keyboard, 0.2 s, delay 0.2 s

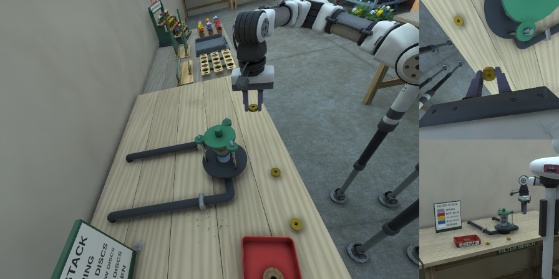R 70 365 485, 0 100 0, -98 0 20, 28. Base. Camera 534, -13 70 70, 98 19 0

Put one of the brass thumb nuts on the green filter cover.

> a34 r16 s20 q24 x28
